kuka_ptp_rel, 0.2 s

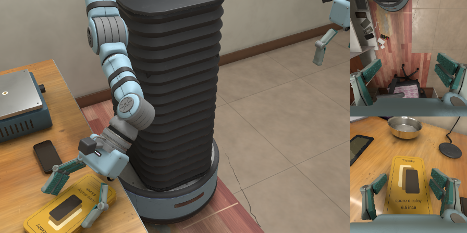R joints 45 9 37 -49 -66 -105, 551 -472 34, 24 -78 -57, -93 -36 10, 101. L joints 70 0 45 0 -115 0, 553 212 182, 0 0 -100, 0 100 0, 120. Torso joints 302. Camera 1048 -496 635, -68 36 -64, 47 88 0

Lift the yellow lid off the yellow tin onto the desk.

R: PTP_REL {A1 0.11, A2 -0.01, A3 -0.21, A4 -0.05, A5 0.07, A6 0.08}
R: GRIP(107.6)
